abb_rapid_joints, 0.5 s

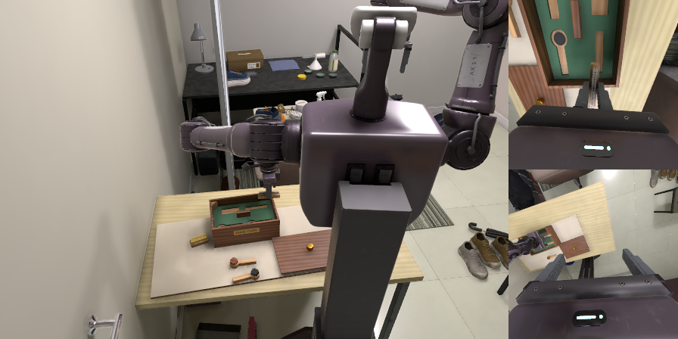R joints 159 8 -139 84 -77 70 141, 476 -122 1457, 0 0 -100, 0 -100 0, 110. L joints 61 56 -87 102 -72 -20 -129, 412 252 960, 0 0 -100, 99 15 0, 15. Torso joints 921. Base. Camera -655 174 1878, 80 10 -60, 10 -99 -3
T_ROB_R: MoveAbsJ [159.2,8.2,-138.7,83.6,-77.4,69.9,141.2], vmax, fine, tool0;
T_ROB_R: g_MoveTo 110.0;
T_ROB_L: MoveAbsJ [60.8,55.6,-87.1,101.6,-71.6,-19.9,-129.4], vmax, fine, tool0;
T_ROB_L: g_MoveTo 14.7;
Set_torso [920.7];
Set_base [0.0,0.0,0.0];

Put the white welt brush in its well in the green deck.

T_ROB_R: MoveAbsJ [159.2,8.3,-138.8,83.6,-77.4,69.8,141.1], vmax, fine, tool0;
T_ROB_L: MoveAbsJ [56.3,58.7,-88.1,93.6,-63.4,-18.5,-135.2], vmax, fine, tool0;
T_ROB_L: g_MoveTo 0.4;
